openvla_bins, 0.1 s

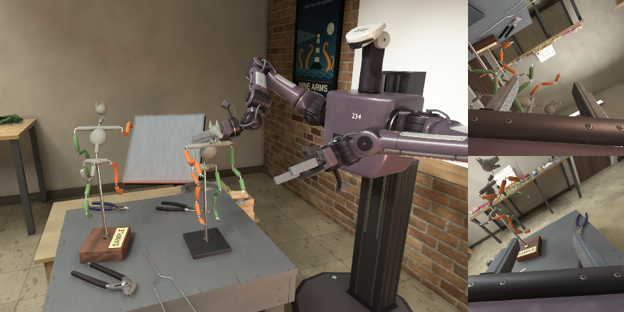R -130 -55 1119, -92 33 -20, -17 11 98, 80. L 132 48 825, -87 29 -39, 30 -32 -90, 80. Base. Camera 1281, 0 -96 -28

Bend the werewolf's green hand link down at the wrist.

done
